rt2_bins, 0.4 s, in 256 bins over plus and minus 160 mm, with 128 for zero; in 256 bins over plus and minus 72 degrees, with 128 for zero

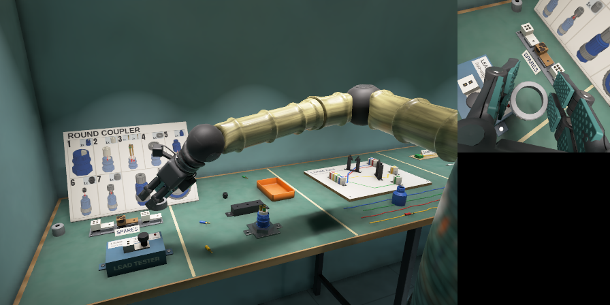R 807 40 150, 66 27 -70, 39 -92 1, 46. Camera 127 358 496, 72 -62 -31, -65 -76 -2

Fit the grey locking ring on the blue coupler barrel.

0 90 59 134 128 128 124 172
